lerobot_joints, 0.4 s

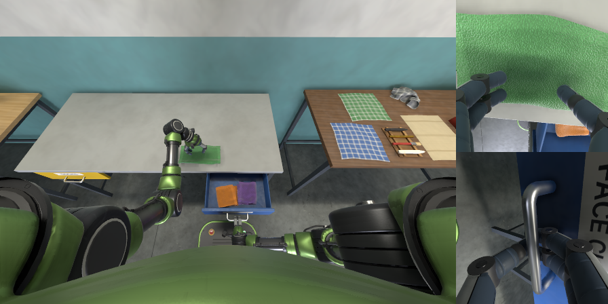R joints -91 -25 90 -11 -66 95, 206 -54 679, 77 0 -64, 64 0 77, 0, tips 0 -1 143, 12 0 144, -12 0 144. L joints 5 15 85 41 -100 94, 563 189 858, 0 0 -100, 3 -100 0, 59, tips 0 39 146, 12 -38 147, -12 -38 146. Torso joints 668. Base. Head 0 60. Camera 101 0 1657, 50 0 -87, 0 -100 0
{"right_j1.pos": -90.7, "right_j2.pos": -25.4, "right_j3.pos": 90.5, "right_j4.pos": -11.3, "right_j5.pos": -65.8, "right_j6.pos": 95.5, "right_grip.pos": 0, "right_thumb_x.pos": 0.0, "right_thumb_y.pos": -1.1, "right_thumb_z.pos": 142.5, "right_index_x.pos": 11.5, "right_index_y.pos": 0.2, "right_index_z.pos": 143.9, "right_middle_x.pos": -11.5, "right_middle_y.pos": -0.1, "right_middle_z.pos": 144.1, "left_j1.pos": 4.7, "left_j2.pos": 15.5, "left_j3.pos": 84.8, "left_j4.pos": 40.9, "left_j5.pos": -99.6, "left_j6.pos": 94.5, "left_grip.pos": 47, "left_thumb_x.pos": 0.0, "left_thumb_y.pos": 38.7, "left_thumb_z.pos": 145.7, "left_index_x.pos": 11.5, "left_index_y.pos": -37.6, "left_index_z.pos": 146.6, "left_middle_x.pos": -11.5, "left_middle_y.pos": -37.5, "left_middle_z.pos": 146.5, "t1.pos": 667.7, "forward.pos": 0.0, "left.pos": 0.0, "turn_left.pos": 0.0, "pan.pos": 0.0, "tilt.pos": 60.0}

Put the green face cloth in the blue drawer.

{"right_j1.pos": -91.4, "right_j2.pos": -25.5, "right_j3.pos": 91.1, "right_j4.pos": -11.2, "right_j5.pos": -66.3, "right_j6.pos": 96.1, "right_grip.pos": 0, "right_thumb_x.pos": 0.0, "right_thumb_y.pos": 24.1, "right_thumb_z.pos": 124.5, "right_index_x.pos": 11.5, "right_index_y.pos": -18.7, "right_index_z.pos": 132.0, "right_middle_x.pos": -11.5, "right_middle_y.pos": -19.0, "right_middle_z.pos": 132.4, "left_j1.pos": 5.2, "left_j2.pos": 16.0, "left_j3.pos": 82.7, "left_j4.pos": 40.6, "left_j5.pos": -98.6, "left_j6.pos": 92.9, "left_grip.pos": 47, "left_thumb_x.pos": 0.0, "left_thumb_y.pos": 39.0, "left_thumb_z.pos": 145.7, "left_index_x.pos": 11.5, "left_index_y.pos": -38.0, "left_index_z.pos": 146.7, "left_middle_x.pos": -11.5, "left_middle_y.pos": -37.9, "left_middle_z.pos": 146.5, "t1.pos": 668.0, "forward.pos": -0.1, "left.pos": -0.1, "turn_left.pos": 0.0, "pan.pos": -0.1, "tilt.pos": 60.0}
